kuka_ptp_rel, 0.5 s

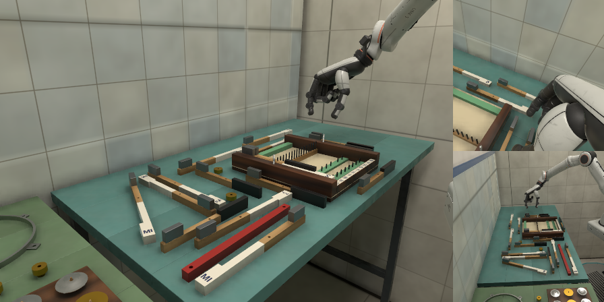R joints 65 36 83 31 66 -84, 486 -499 133, 11 33 -94, 95 -32 0, 39, tips 21 25 177, 21 109 178, 9 62 105, -14 57 94, -31 55 85. Torso joints 486. Base. Camera 341 605 350, 39 -86 -31, -91 -41 -1

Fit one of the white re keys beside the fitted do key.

PTP_REL {A1 -4.30, A2 2.53, A3 -5.21, A4 -3.71, A5 2.07, A6 -3.95}
GRIP(43.4)
SET_thumb({thumb_x -0.1, thumb_y -2.8, thumb_z 0.0})
SET_index({index_x 0.0, index_y 3.2, index_z 0.0})
